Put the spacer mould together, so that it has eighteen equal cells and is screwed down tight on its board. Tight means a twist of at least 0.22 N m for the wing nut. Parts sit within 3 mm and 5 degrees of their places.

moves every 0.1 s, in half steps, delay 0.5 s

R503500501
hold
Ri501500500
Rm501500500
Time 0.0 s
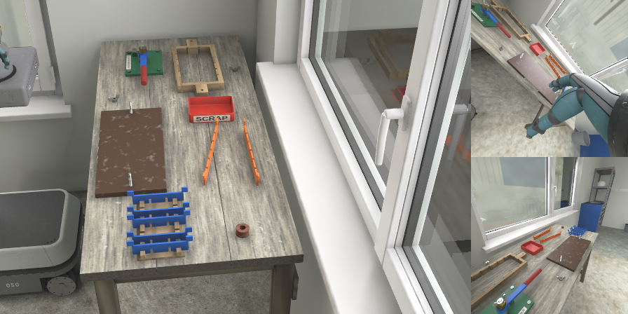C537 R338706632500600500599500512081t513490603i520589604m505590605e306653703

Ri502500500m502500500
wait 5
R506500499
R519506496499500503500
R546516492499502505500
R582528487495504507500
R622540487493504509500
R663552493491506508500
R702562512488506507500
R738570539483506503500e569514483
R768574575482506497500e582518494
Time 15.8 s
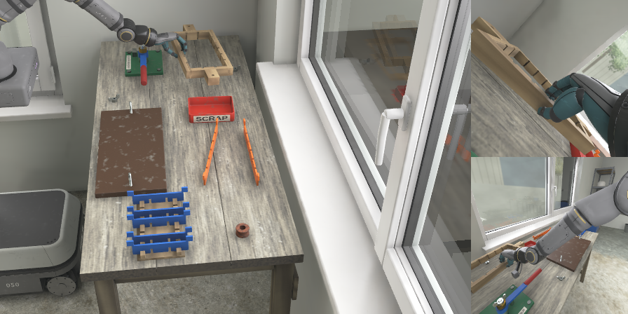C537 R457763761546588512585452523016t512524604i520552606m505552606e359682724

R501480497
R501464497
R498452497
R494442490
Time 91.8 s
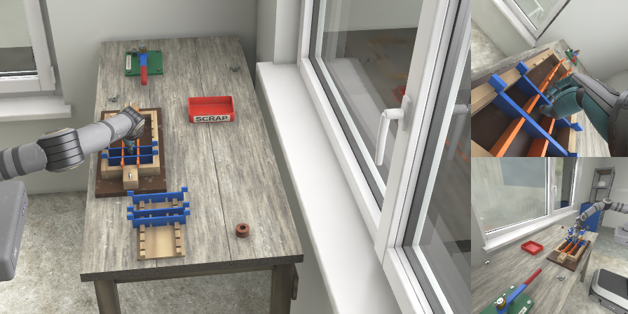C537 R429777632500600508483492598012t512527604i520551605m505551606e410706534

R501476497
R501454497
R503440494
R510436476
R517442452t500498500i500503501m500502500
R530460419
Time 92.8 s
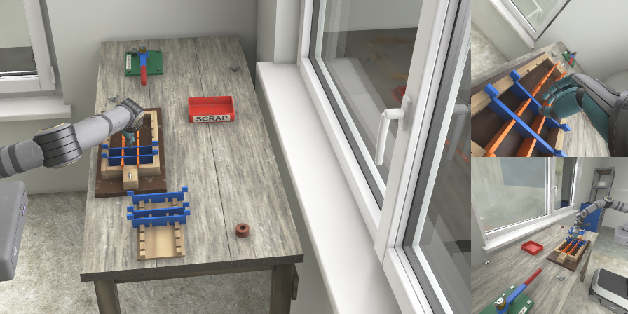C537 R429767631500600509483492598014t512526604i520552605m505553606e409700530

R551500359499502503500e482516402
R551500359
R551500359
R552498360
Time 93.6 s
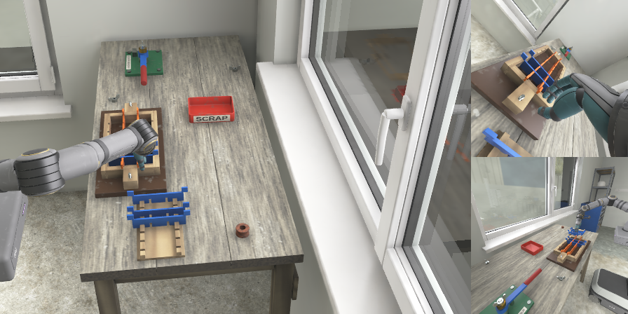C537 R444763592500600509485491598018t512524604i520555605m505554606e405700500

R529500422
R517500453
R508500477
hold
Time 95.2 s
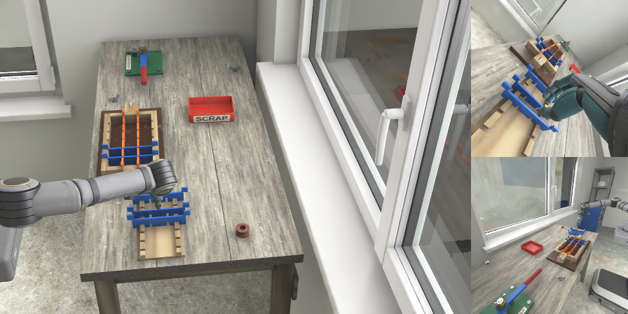C537 R457763558498600508486491599018t512524604i520555605m505554606e399704488

R500546500
R500560500
R500564500
R500560500
R500544500
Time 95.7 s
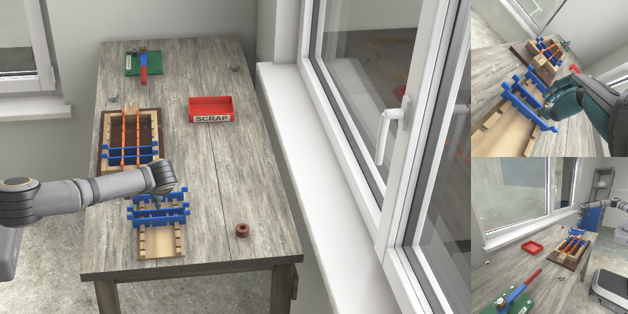C537 R457764558498600509486491599018t512524604i520555605m505554606e400705488

R499530498
hold
hold
R500502500
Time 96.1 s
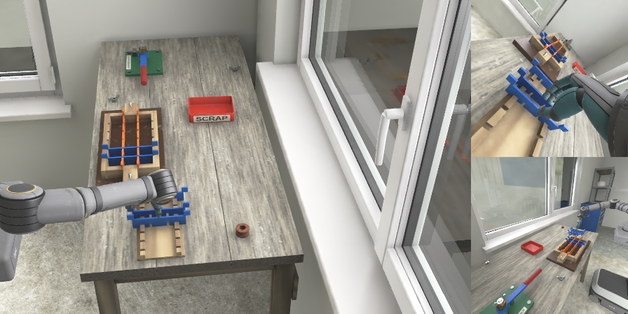C537 R457773558498600509486491599018t512524604i520555605m505554606e401710488

hold
hold
Rt500505500i500496500m500495500
hold
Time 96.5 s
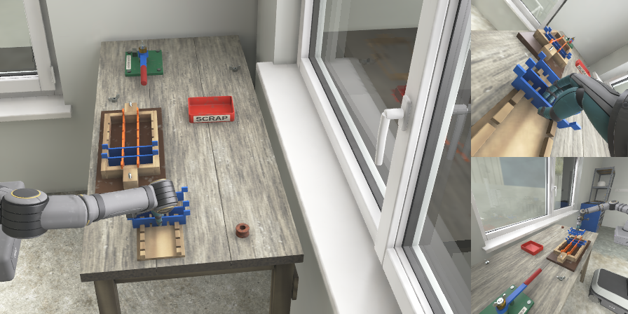C537 R457778558498600509486491599018t512524604i520555605m505554606e401711488

Rt500505500i500496500m500494500
Rt500505500i500495500m500494500
Rt500505500i500495500m500494500
Rt500505500i500495500m500494500
Rt501500500i500495500m500499499
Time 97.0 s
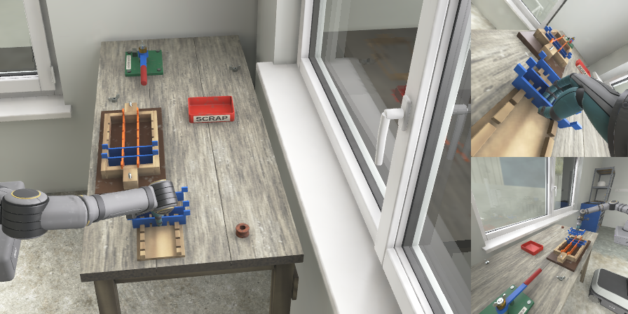C537 R457778558498600509486491599011t512527605i520552605m505551606e401711488

Rt500503499m500497498
Rt501509497i499498499m500495497
Rt501514495i499497498m499493497
Rt502517494i499495497m499492496
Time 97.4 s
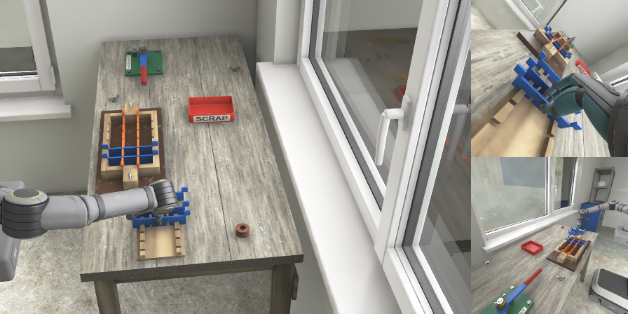C537 R457778558498600508486491599003t512531605i520547605m506545607e401711488

Rt502515494
hold
Rt501514495i498494498
hold
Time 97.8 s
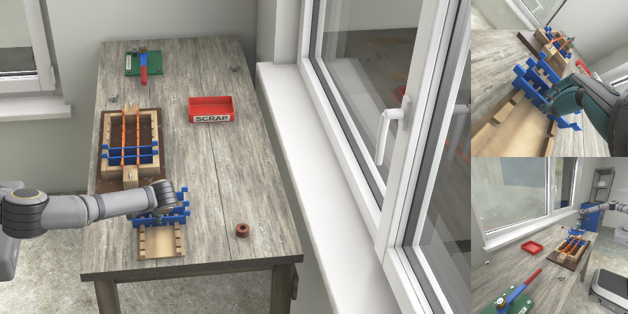C537 R457778558498600508486491599001t513532605i520545605m506545606e401711488

hold
R502490499
R502478499
R500456500
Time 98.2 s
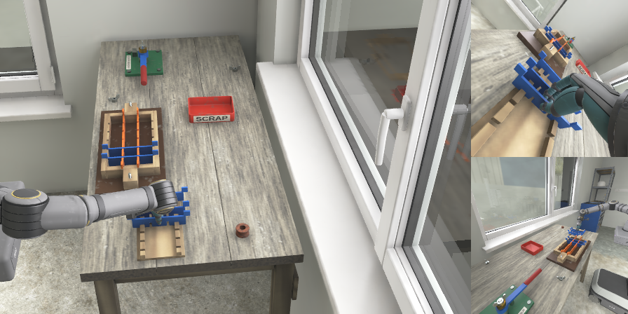C537 R457778558498600508486491599000t513533604i520546605m506545606e401711488

R500438500
R498422501
R497418504
R492424523e492468502
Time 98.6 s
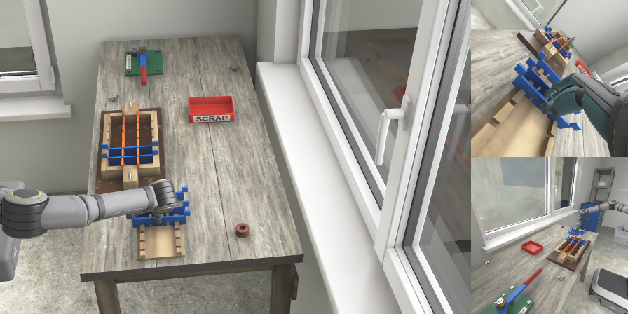C537 R457777558498600508486491599000t513532605i520545605m506545606e401711488

R483438544500500500500
R474458576
R465476602
R458488622
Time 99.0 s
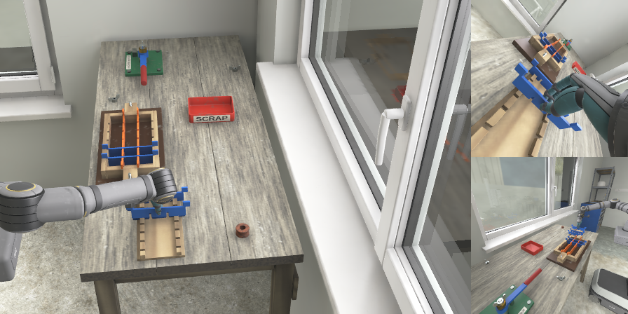C537 R457766558499600508486491599000t513532605i520545605m506545606e400705488

R454494631
R453496637
R451498638
R451500638
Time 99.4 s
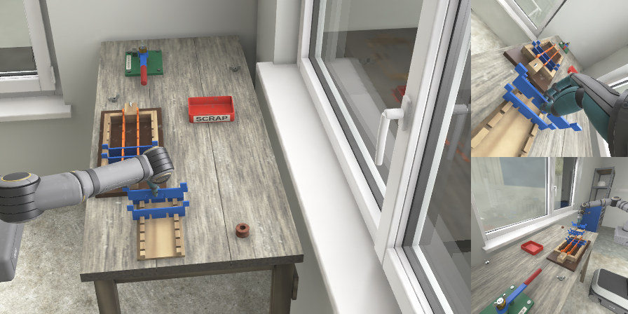C537 R454758568499600508487492599000t513532605i520545605m506545606e401701491

R451500638
R451498638e519498590
R451498638
R451498638
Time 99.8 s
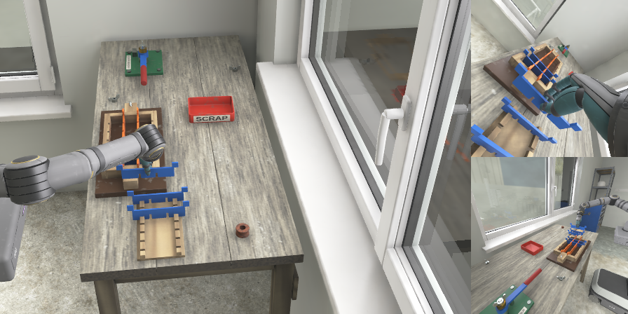C537 R446758589499600508486492599000t513532605i520545605m506545606e404697501

R453498637
R454500634
R456504626
R462516604
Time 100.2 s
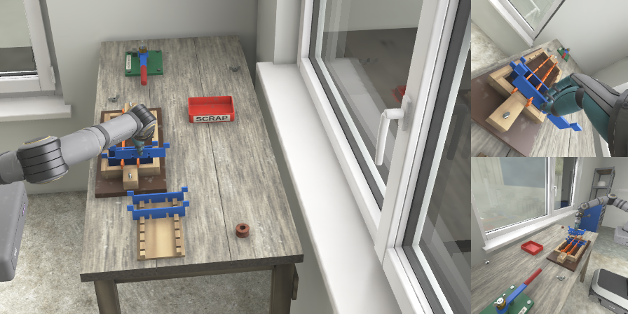C537 R438758611499600508486492599000t513532605i520545605m506545606e408696516

R472526577
R483530547
R492530523
hold
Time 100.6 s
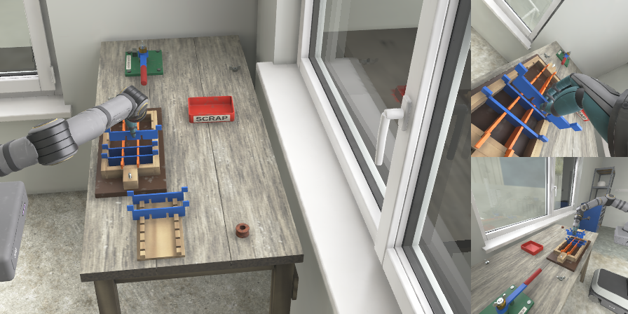C537 R431758633498600508486492599000t513532605i520545605m506545606e407697534

R498510501
hold
hold
hold
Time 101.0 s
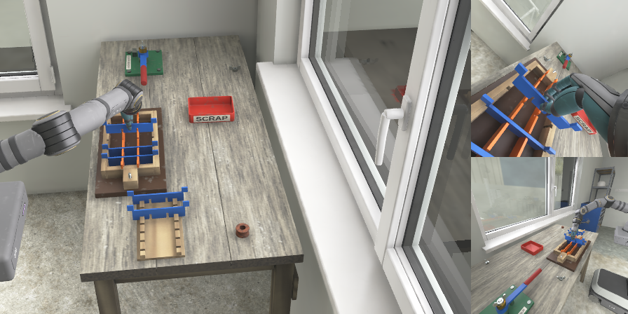C537 R427763643499600508487492599000t513532605i520545605m506545606e406700543

R501498497
hold
hold
R501498497
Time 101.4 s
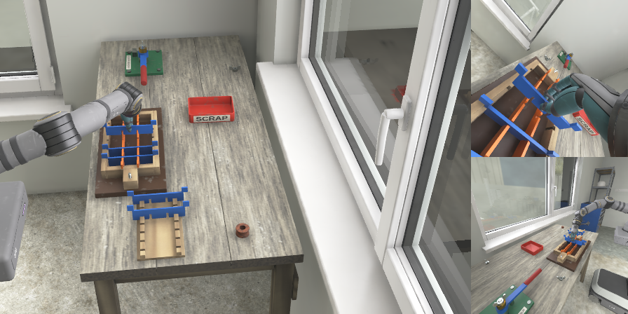C537 R427764644499600508487492599000t513532605i520545605m506545606e406701543

R502498495
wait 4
R500502500
R500508500499498498500
R500514500499496498500
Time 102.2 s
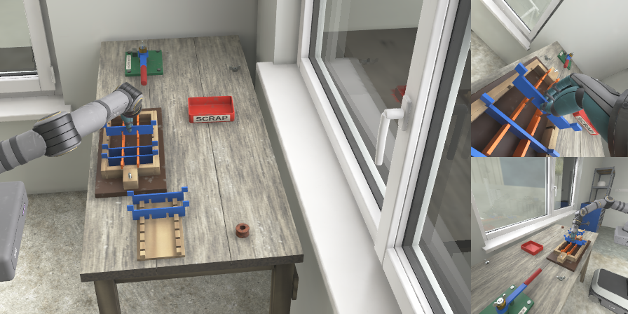C537 R427764643499600508486492599000t513532605i520545605m506545606e406701543

R500520500497494499500
R499522498
R501520497
R501518497
R501512497
R501508497
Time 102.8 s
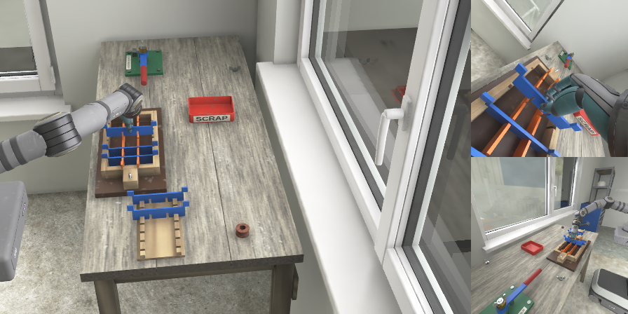C537 R427766643499600508485492599000t513532605i520545605m506545606e406702544

hold
hold
hold
hold
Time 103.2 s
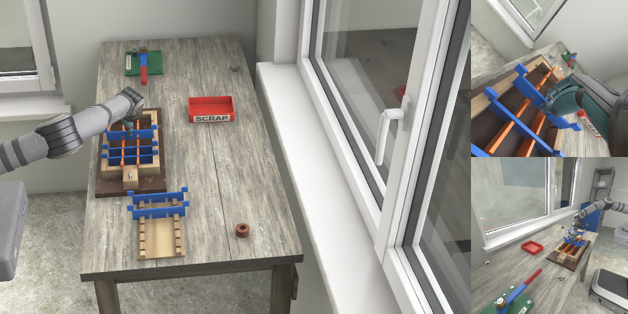C537 R427769643499600507484493598000t513532605i520545605m506545606e407704544

R500506500499500498500
R500514500497500499500
R500526500495500498500
R500530500493500499500
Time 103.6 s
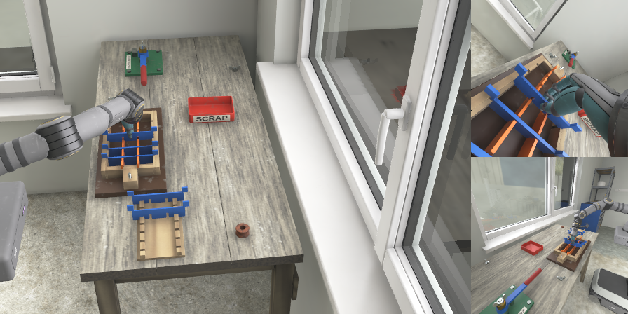C537 R427770643499600507484493598000t513532605i520546605m506545606e407704544

R500528500
R500520500
hold
hold
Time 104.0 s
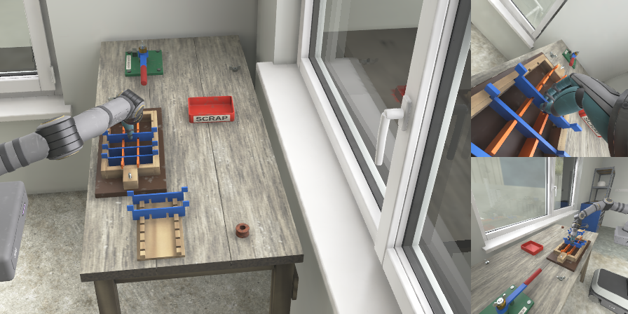C537 R427772643500600506484494598000t513532605i520546605m506545606e407705545

hold
R501502497t500507498i500497499m499496499
Rt501500500i500501500m500500501
Rt500499500m500501500
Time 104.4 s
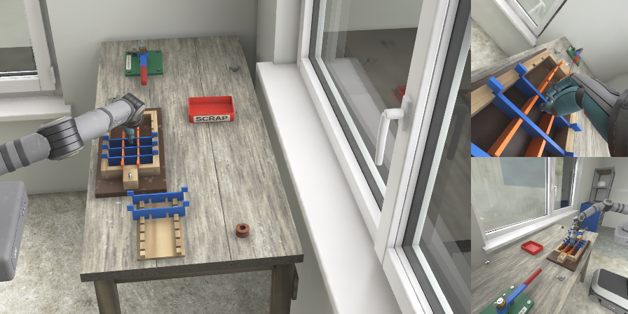C537 R427776644500600503484497599000t513532605i520546605m506545606e406707547

Rt500499500i500502500m500502499
Rt500498500i500502500m500502499
Rt500497500i500503500m500503500
Rt500495500i500505500m500506500
Rt500497500
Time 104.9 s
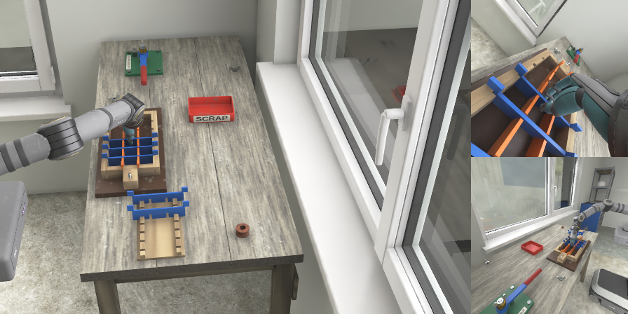C537 R427776644500600503484497599002t513531605i520546605m506546607e406707547

hold
hold
hold
hold
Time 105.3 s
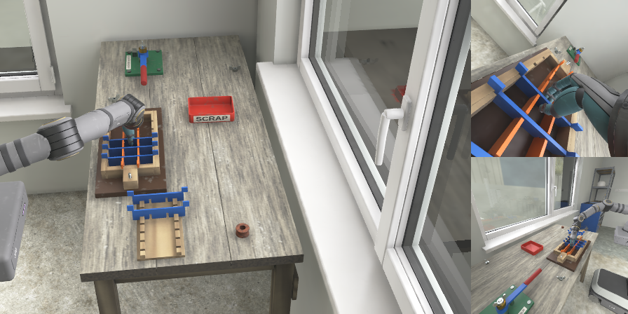C537 R427777643500600503484497599008t513529605i520549605m506549606e406707547

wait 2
R499488498
R499474498
R501452497
R502438492
R509436472
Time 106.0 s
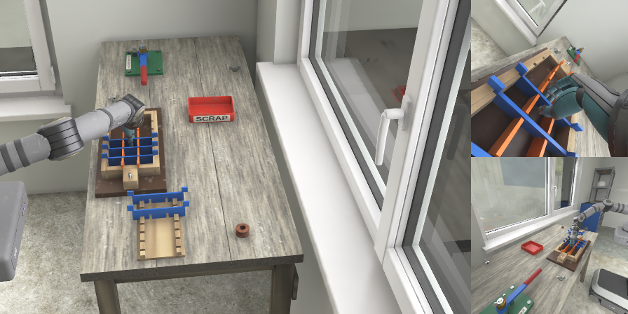C537 R427776643500600503484497599014t512526605i520553605m506553606e406707547

R519442448t500498500i500501500m499501500e507466448
R532460413i500502500m499502500e514472419
R543478384503502501500
R549490367
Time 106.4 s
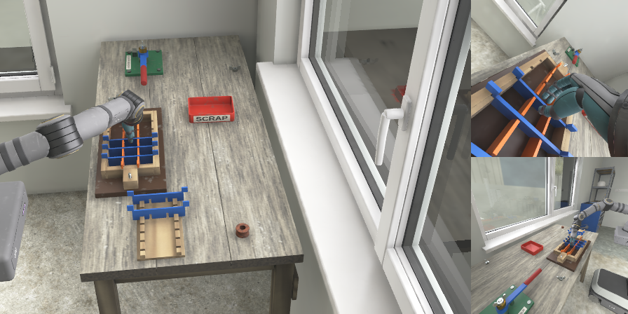C537 R427771643500600503484497599014t512526605i520553605m506553606e406704546

R551496359503502501500
R552498356503502501500
R551498354
R551500354503502501500
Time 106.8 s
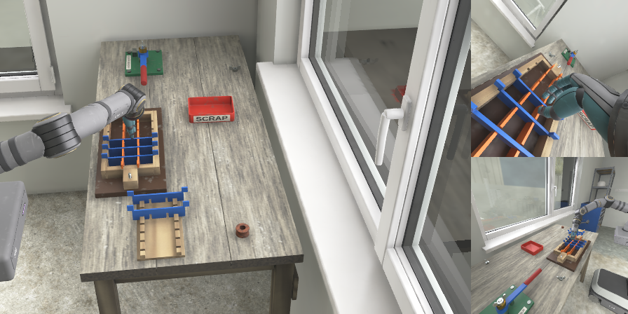C537 R431764632500600504484497599017t512525605i520554605m505555606e408699536

R551500354
R551500354e480524403
R552498356503500501500e478528412
R551500359504502503500e475522422
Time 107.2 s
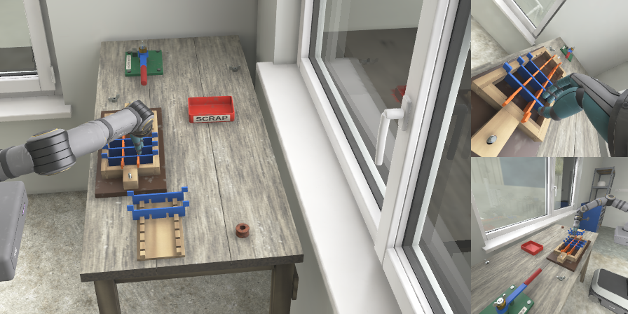C537 R440763610500600505485495599018t512525605i520555605m505555606e408697517

R547500368e475520436
R540500391
R527500418
R517498452
